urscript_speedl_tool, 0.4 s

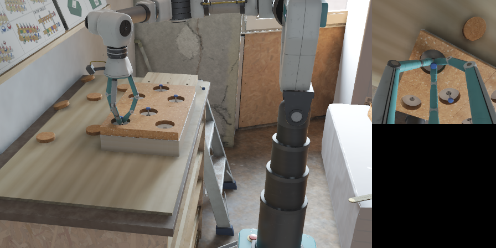R -195 597 1292, 0 100 -1, 20 1 98, 2, tips 0 -9 198, 6 3 198, -7 3 198. Base. Camera 690, 1 43 90, 100 -1 0

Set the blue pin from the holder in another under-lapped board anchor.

speedl(in_tool([0.000, 0.000, 0.000, 0.00, 0.00, 0.00]), a=5)
rq_move(240)
set_thumb([0.000, -0.014, 0.002])
set_index([0.014, 0.008, 0.001])
set_middle([-0.012, 0.007, 0.001])
set_base([0.000, 0.000, 0.000])
